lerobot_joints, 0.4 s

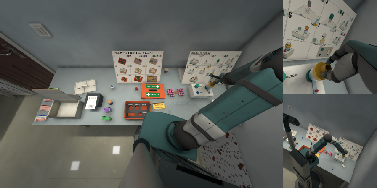R joints 30 30 118 -7 -1, 538 -257 165, 2 -2 -100, 87 -49 3, 7, tips 13 31 125, 18 62 126, 7 45 70. Torso joints 694. Base. Camera -3 190 822, 38 12 -92, 29 -96 0
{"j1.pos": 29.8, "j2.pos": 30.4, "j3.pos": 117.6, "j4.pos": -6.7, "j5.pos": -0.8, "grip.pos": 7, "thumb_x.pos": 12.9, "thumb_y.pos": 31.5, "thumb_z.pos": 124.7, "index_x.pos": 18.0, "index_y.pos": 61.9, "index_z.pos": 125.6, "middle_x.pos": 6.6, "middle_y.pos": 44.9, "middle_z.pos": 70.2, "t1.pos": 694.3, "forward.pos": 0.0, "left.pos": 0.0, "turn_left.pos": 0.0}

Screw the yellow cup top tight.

{"j1.pos": 29.8, "j2.pos": 30.4, "j3.pos": 117.6, "j4.pos": -6.6, "j5.pos": -0.7, "grip.pos": 13, "thumb_x.pos": 17.5, "thumb_y.pos": 26.9, "thumb_z.pos": 123.8, "index_x.pos": 14.3, "index_y.pos": 66.8, "index_z.pos": 124.9, "middle_x.pos": 6.6, "middle_y.pos": 44.9, "middle_z.pos": 69.4, "t1.pos": 694.4, "forward.pos": 0.0, "left.pos": 0.0, "turn_left.pos": 0.0}
